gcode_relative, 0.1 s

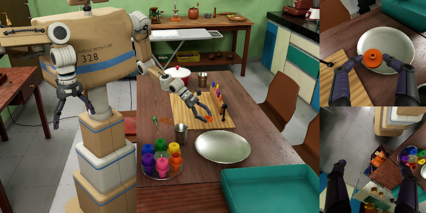R 309 -269 361, 0 0 -100, 0 100 0, 126, tips 0 -74 146, 0 74 147. L 404 400 124, 76 22 -61, 27 -96 -1, 44, tips 0 31 146, 0 -30 146. Base. Camera 1178 -628 882, -65 59 -48, 68 74 -2

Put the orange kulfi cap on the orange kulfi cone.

T2 G91 G1 X9.5 Y-21.7 Z-0.3 A0.0 B0.0 C-3.1 S29.6
